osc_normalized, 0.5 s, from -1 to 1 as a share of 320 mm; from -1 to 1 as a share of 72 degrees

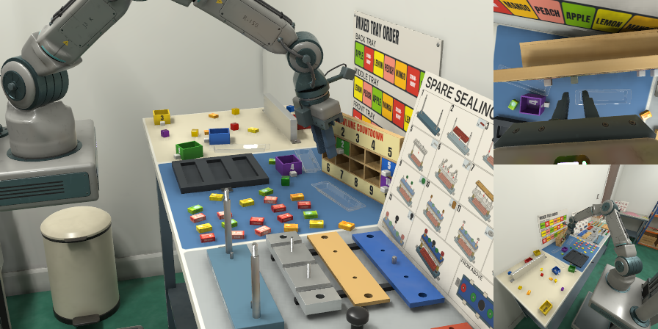R 655 -223 85, 25 6 -97, 26 -97 1, 25. Base. Camera 206 -1472 558, 20 91 -36, 97 -22 -3

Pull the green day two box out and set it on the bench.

[0.067, 0.016, 0.000, 0.000, 0.000, 0.007, 0.55, 0.000, 0.000, 0.000]
